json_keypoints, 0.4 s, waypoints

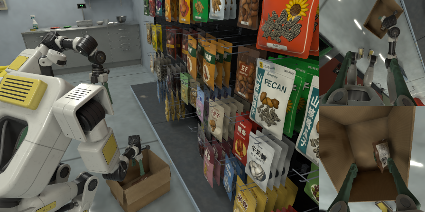R 606 -162 248, 5 4 -100, -42 -91 -5, 100. L 464 -65 821, -13 0 -99, 0 -100 0, 124. Camera -397 -939 1334, 78 45 -43, 47 -88 -6
{"right": {"points": [600.0, -166.1, 367.9, 631.0, -107.7, 251.2, 580.7, -215.9, 244.9]}, "left": {"points": [479.4, -65.0, 940.3, 464.1, -137.0, 821.3, 463.9, 7.0, 821.3]}}

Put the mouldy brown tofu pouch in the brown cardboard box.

{"right": {"points": [601.4, -165.9, 454.1, 631.3, -107.9, 337.0, 581.0, -216.2, 331.5]}, "left": {"points": [479.1, -65.1, 940.6, 464.3, -137.0, 821.5, 464.0, 7.0, 821.6]}}
